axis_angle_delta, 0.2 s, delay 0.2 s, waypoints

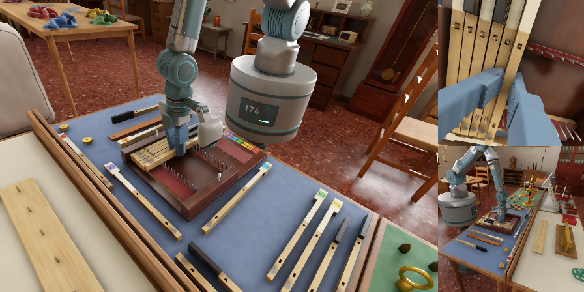R 468 -157 770, 1 2 -100, 32 95 3, 11. Base. Camera 920 119 1196, -76 -25 -60, -39 92 10

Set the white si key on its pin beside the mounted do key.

position: 0.0 0.0 -0.1; rotation: -0.94 0.10 -0.32 0.2; gripper: 1.8
base: 0.1 0.0 0.0
